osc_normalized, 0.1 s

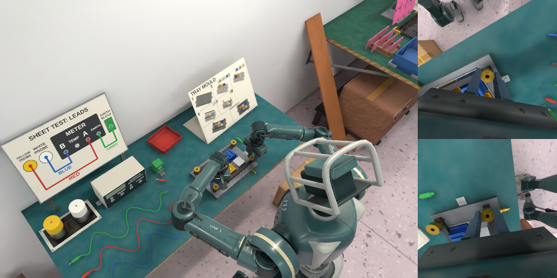R 452 -213 64, -1 -1 -100, -100 6 1, 27. L 453 38 65, 0 0 -100, 64 77 0, 27. Base. Camera -60 649 1362, 44 -46 -77, -69 -73 4

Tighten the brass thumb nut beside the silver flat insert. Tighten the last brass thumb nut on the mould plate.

[-0.002, 0.000, 0.000, -0.001, -0.003, -0.121, 0.57, 0.000, 0.000, 0.000, -0.002, 0.000, -0.118, 0.56, 0.000, 0.000, 0.000]
